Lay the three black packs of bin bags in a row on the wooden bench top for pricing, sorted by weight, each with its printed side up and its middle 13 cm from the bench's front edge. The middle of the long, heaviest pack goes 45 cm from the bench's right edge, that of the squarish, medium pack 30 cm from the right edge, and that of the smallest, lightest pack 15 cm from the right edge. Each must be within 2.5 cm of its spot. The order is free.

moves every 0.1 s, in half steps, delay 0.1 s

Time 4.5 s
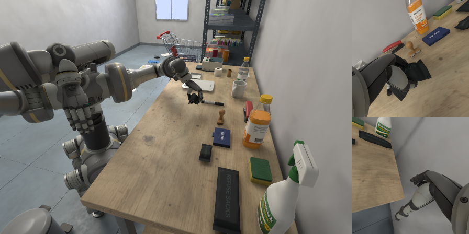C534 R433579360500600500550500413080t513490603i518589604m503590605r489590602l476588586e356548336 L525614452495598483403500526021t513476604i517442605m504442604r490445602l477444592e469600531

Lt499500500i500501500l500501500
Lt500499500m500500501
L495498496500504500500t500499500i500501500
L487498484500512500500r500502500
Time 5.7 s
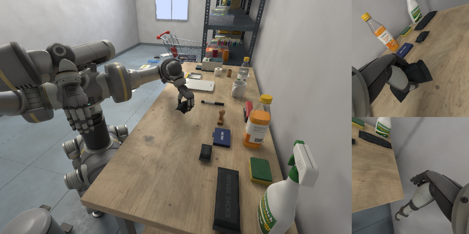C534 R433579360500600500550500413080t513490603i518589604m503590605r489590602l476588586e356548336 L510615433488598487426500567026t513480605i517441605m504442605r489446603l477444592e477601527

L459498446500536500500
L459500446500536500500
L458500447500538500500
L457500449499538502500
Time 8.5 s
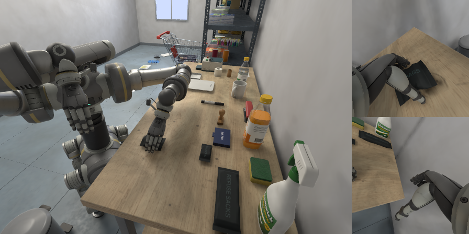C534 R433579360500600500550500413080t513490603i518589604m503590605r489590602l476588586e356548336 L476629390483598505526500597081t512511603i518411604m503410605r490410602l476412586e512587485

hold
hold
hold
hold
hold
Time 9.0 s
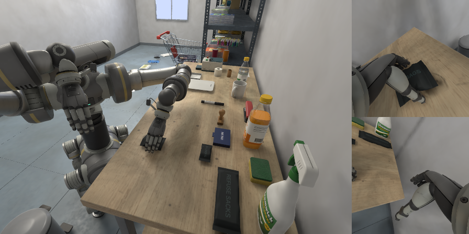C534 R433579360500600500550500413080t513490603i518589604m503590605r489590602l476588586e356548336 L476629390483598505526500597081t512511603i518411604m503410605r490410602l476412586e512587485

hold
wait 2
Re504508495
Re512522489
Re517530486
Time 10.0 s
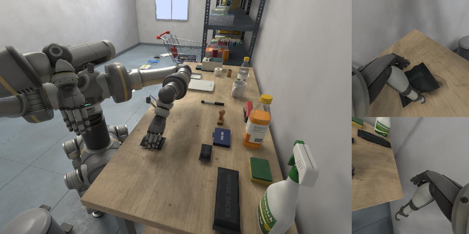C534 R430579359500600500550500413080t513490603i518589604m503590605r489590602l476588586e357554333 L476624390483599505526500597081t512510603i518411604m503410605r490410602l476412586e511586485

R426500457 L528456492499468502500i500508501m500509500r500509500l500506503
R424500457 L537468489500464500500t500494500i500505500m500511500r500510500l500507503
R431500464 L545480490500464500500t500496500i500503500m500505500r500505500
R452500473 L547488487500464500500t500497500i500504500m500505500r500505500l500504502
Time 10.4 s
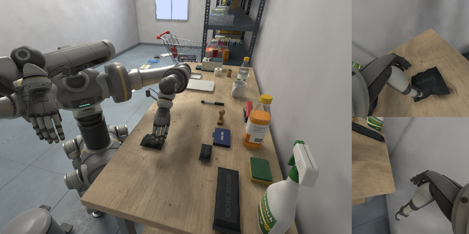C534 R414579350500600500550500413080t513490603i518589604m503590605r489590602l476588586e340559331 L483616388483598500502500600066t513499605i517421606m503421605r490421602l477419589e511585486

R473500483 L550494487500464500500t500495500m500501500
R489500491 L550498487500464500500t500499500i500499500r500501500l500502501
L549500488500464500500i500501500m500501500r500501500
L549500488501464498500e502504491
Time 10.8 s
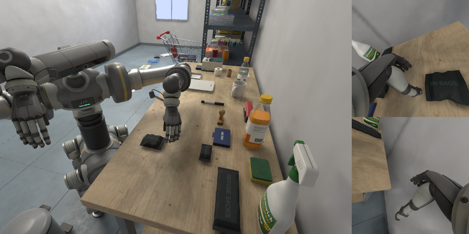C534 R409579346500600500550500413080t513490603i518589604m503590605r489590602l476588586e331563331 L493614385483598495475500597061t513496605i517422606m503423605r490423602l477422591e511585486

Re499496502 L548500486501464498500e505504488
R500500500 L548500486500464500500m500501500
L547498487498464499500
L547500487498464499500
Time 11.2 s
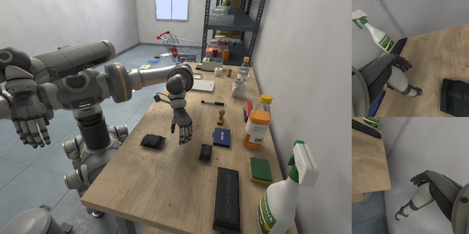C534 R409579347500600500550500413080t513490603i518589604m503590605r489590602l476588586e331562331 L504614382485598491449500586060t513497605i517424606m503424605r490424602l477423591e512585484

L548502486500464500500
L548502486500464500500
L547500487501464498500
L547502487501464498500
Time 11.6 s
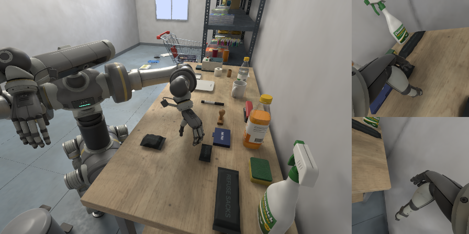C534 R409579347500600500550500413080t513490603i518589604m503590605r489590602l476588586e330562331 L515614379488598487428500569060t513497605i517424606m504424605r490424602l477423591e513584480

L547504487500464500500
L547506487500464500500
L546510489500464500500
L541516488500464500500
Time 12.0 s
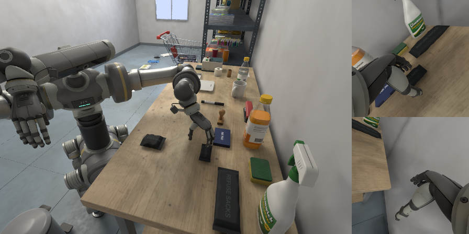C534 R409579347500600500550500413080t513490603i518589604m503590605r489590602l476588586e330562331 L526615376492598485411500546060t513497605i517424606m504424605r490424602l477423591e514583474

L535518490500470500500
L521520494501478498500
L508516499500486497500
L503506500498494499500
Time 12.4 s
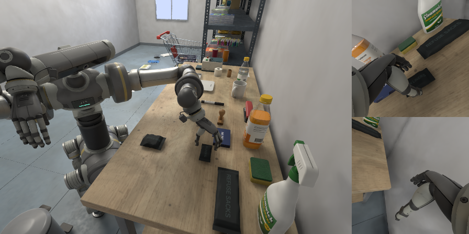C534 R409579347500600500550500413080t513490603i518589604m503590605r489590602l476588586e330562331 L532619375495599484404500527060t513497605i517424606m504424605r490424602l477423591e515582469

hold
hold
L498526499e501514498
L498548499t500499500m500502500r500502500l500503501
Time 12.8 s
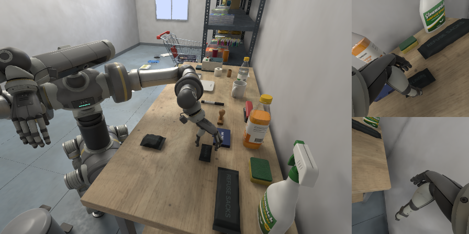C534 R409579347500600500550500413080t513490603i518589604m503590605r489590602l476588586e330562331 L532620374496598483403500526060t513497605i517424606m504424605r490424602l477423591e515582468

L500546500t500496500i500504500m500504500r500504500
L500528500500502500500
L499514502t500500499i500499500m500501500
Lt500492500i500503500m500503500
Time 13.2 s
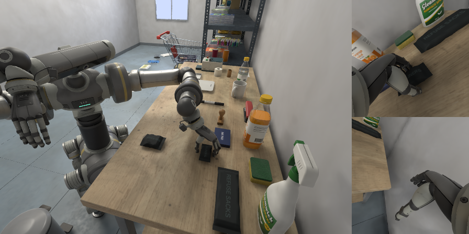C534 R409579347500600500550500413080t513490603i518589604m503590605r489590602l476588586e331562331 L532629374496598483404500527053t513494605i517427606m504428605r490427602l477426592e516585468

Lt500499500i500501500m500501500
Lt500495500m500502500r500503500l500503500
Lt501486498i500507499m500505499r500506500l500507500
Lt500498500i500502500m500503500r500503500l500502500
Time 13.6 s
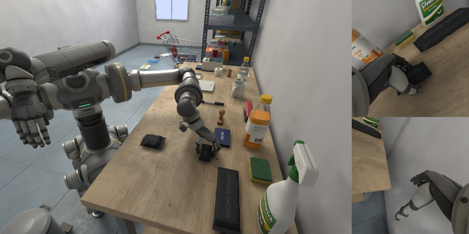C534 R409579347500600500550500413080t513490603i518589604m503590605r489590602l476588586e331562331 L532629375495598483404500527048t513490604i517428606m504429605r490429602l477428592e516585468

Lt500497500i500504500m500506500r500504500l500503500
Lt499498500i500505500m500507500r500506500l500505500
Lt500493500i500509500m500510500r500509500l500509500
Lt500492500i500511500m500505500r500510500l500511500
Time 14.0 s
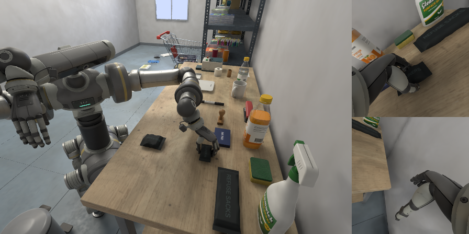C534 R409579347500600500550500413080t513490603i518589604m503590605r489590602l476588586e331562331 L532629375495598483404500527036t513484604i517435605m504437605r490435602l477434592e516585468

Lt500497500i500505500m500505500r500505500l500504500
Lt500497500i500506500m500505500r500505500l500504500
Lt500496500r500503500
hold
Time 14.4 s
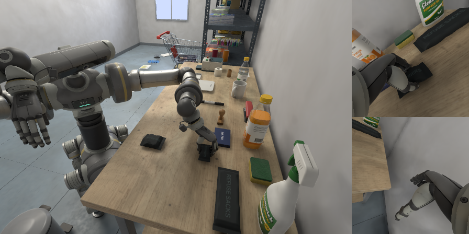C534 R409579347500600500550500413080t513490603i518589604m503590605r489590602l476588586e331562331 L532629375495598483404500527027t513482605i517441606m504443606r490442602l477441592e516585468

Lt500493499i500505499r500503500l500503500
Lt501482495i500511497m500506498r500506500l500506500
Lt502473491i500516495m500509497r500507500l500507500
L500496500t501478492i500513496m500507497
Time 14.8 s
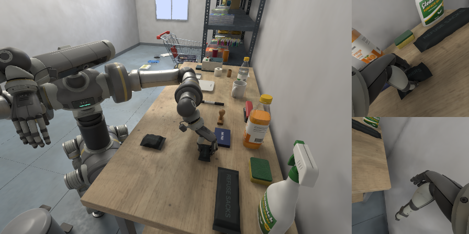C534 R409579347500600500550500413080t513490603i518589604m503590605r489590602l476588586e331562331 L532629375495598483404500527017t514476604i517446605m504446605r489446603l477446592e516585468

L500478500t500487496i500508498m500504499r500505499l500503500
L498456499t499496499i500505499m500502500r500504499l500502500
L484436494t499499500i500504499m500501500
L474430491t499499500i500504499m500502500r500504499l500502500
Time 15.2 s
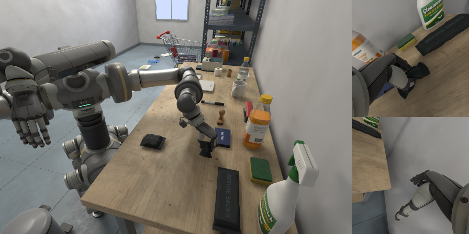C534 R409579347500600500550500413080t513490603i518589604m503590605r489590602l476588586e331562331 L532623374495598483404500527009t514470603i518448605m503449605r489450603l477450592e516584468

L479454493t499499500i500503500
L494484498t499499500m500501500
Lt499499500i500502500r501503499l500501500
Ll500501500
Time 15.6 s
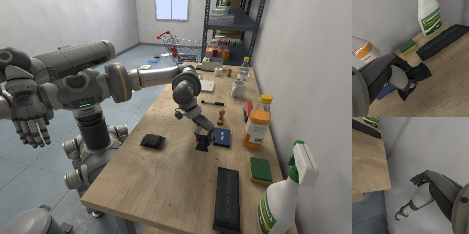C534 R409579347500600500550500413080t513490603i518589604m503590605r489590602l476588586e331562331 L528614373496598483404500527013t514475604i518448606m503449605r489451603l477452592e516580466

Lt499498500r500503500
hold
hold
L479500493l500501500
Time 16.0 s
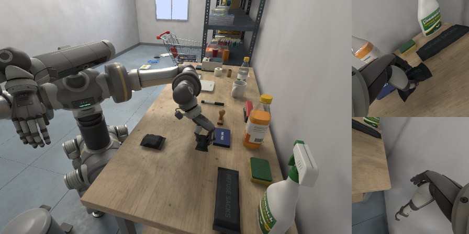C534 R409579347500600500550500413080t513490603i518589604m503590605r489590602l476588586e331562331 L528614373496598483404500527015t514477605i518449606m503449605r489452603l477452592e516580466

L455500486m500501500r501503499e502500478
L428500477t499497499e502498463
L412500471
L403498469
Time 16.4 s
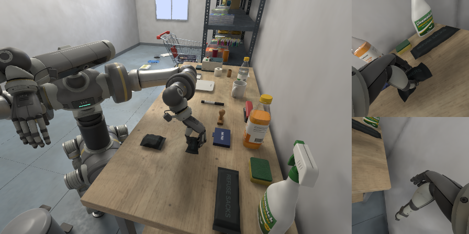C534 R409579347500600500550500413080t513490603i518589604m503590605r489590602l476588586e331562331 L517615369496598483404500527015t514477605i518449606m503449605r489453603l476453592e516580462

L402500468
L402502468e491486423
L402502468e486488416
L402502468e482486415
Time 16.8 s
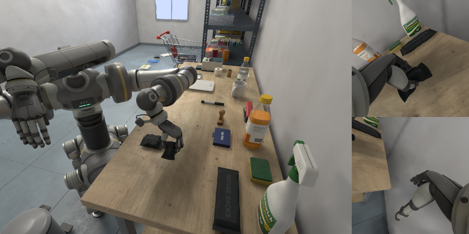C534 R409579347500600500550500413080t513490603i518589604m503590605r489590602l476588586e331562331 L495615362496598483404500527015t514477605i518449606m503450605r489453603l476453592e515576447

L403504469e474474416
L408518470e466474415
L417534475502498501500
L443548481
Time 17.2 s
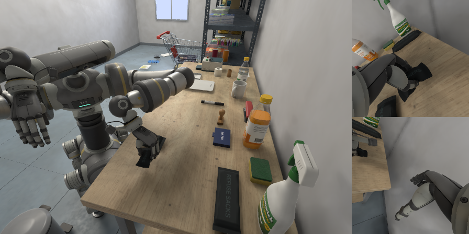C534 R408579347500600500550500413080t513490603i518589604m503590605r489590602l476588586e331562331 L474617356496598483404500526015t514477605i518449606m503449605r489453603l476453592e510572428

L469554490
L487544497
L496530499t499497500
R500500500 L500516500t499502501i500496501m500494501r500495500l499493501
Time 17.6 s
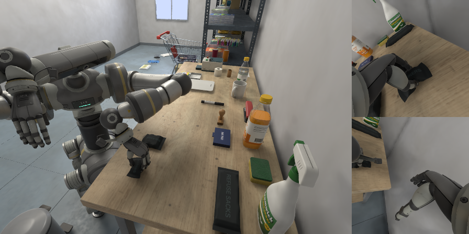C534 R409579347500600500550500413080t513490603i518589604m503590605r489590602l476588586e331562331 L468627354495599484403500526015t514477605i518449606m503450605r489453603l476453592e506575419

Lt499512501i500485501m500484501r500486501l499483502
Lt499517499i500478499m500480500r500477500l501476500
Lt499517499m500484500l501481499
Lt500510499m500489499l501488498
